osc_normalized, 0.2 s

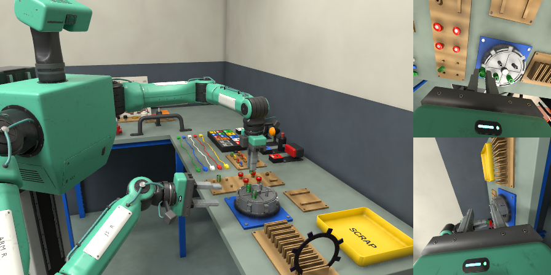R 534 5 147, 85 50 -16, -14 -8 -99, 40. L 604 259 135, -1 1 -100, 52 -86 -1, 17. Base. Camera 714 -750 585, -25 91 -33, 97 26 0

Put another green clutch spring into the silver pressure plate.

[0.000, -0.002, 0.000, 0.000, 0.000, 0.000, 0.26, 0.197, -0.228, -0.001, 0.000, 0.000, 0.000, 0.81, 0.000, 0.000, 0.000]
